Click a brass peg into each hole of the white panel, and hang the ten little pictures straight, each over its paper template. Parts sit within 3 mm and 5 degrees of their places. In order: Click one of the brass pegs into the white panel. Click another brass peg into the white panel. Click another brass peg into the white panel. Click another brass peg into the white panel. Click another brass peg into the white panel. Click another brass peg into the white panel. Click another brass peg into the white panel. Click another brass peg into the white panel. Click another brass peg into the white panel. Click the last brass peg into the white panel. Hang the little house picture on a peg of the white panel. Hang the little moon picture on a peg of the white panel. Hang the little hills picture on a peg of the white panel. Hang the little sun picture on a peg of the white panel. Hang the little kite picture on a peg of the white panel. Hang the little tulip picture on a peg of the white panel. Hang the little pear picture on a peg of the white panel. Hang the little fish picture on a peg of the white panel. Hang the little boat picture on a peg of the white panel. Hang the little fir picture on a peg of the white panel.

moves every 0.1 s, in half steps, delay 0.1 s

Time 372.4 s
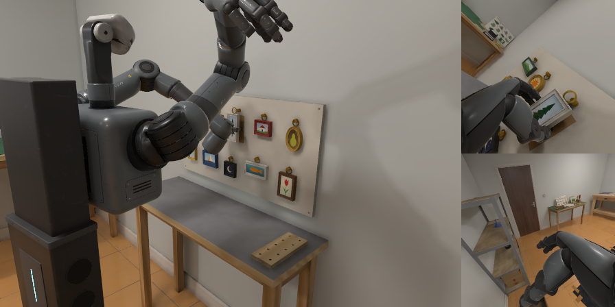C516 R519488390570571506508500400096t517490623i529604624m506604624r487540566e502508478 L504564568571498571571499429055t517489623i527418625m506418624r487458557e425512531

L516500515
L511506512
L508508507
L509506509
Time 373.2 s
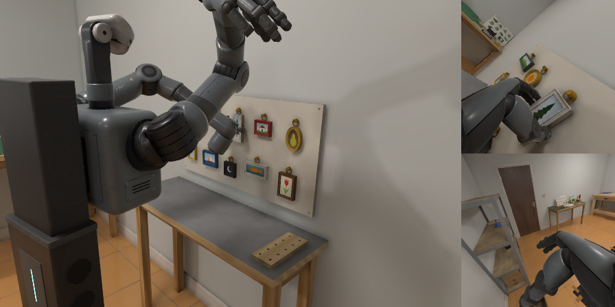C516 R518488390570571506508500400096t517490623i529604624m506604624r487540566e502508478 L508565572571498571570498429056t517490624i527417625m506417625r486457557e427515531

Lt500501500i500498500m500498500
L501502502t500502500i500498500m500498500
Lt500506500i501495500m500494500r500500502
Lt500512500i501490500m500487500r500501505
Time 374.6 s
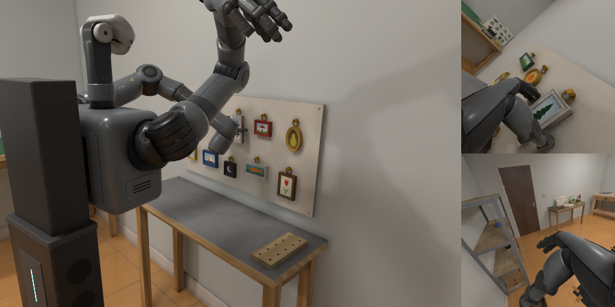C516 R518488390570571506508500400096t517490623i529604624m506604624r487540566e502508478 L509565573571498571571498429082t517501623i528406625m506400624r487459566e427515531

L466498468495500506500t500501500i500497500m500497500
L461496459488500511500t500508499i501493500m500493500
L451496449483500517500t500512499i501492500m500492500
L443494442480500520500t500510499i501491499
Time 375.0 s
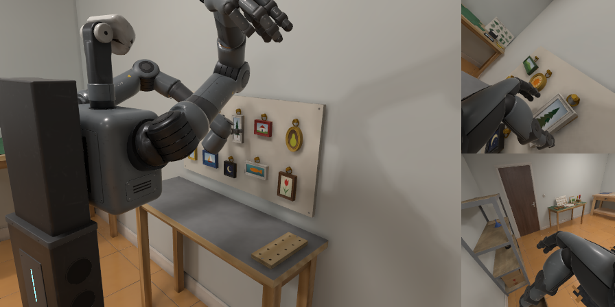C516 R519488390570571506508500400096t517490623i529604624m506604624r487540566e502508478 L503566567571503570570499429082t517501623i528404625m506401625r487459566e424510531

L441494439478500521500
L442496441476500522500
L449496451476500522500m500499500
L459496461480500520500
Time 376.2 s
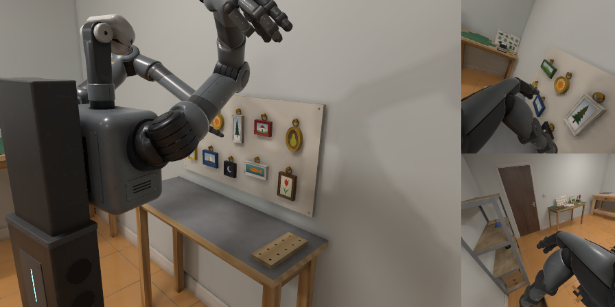C516 R519488390570571506508500400096t517490623i529604624m506604624r487540566e502508478 L482565546564544563571499429096t517513622i529395624m506393625r487459566e408498533

hold
hold
hold
hold
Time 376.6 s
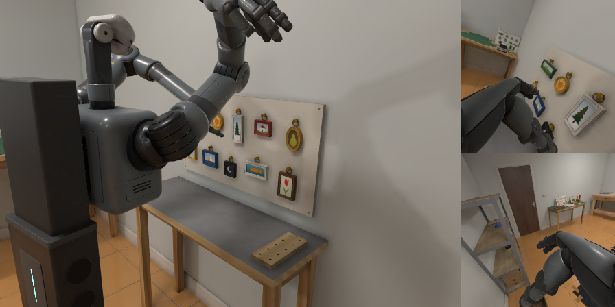C516 R519488390570571506508500400096t517490623i529604624m506604624r487540566e502508478 L482565546564544563571499429096t517513622i529395624m506393625r487459566e408498533

hold
hold
hold
hold
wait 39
done
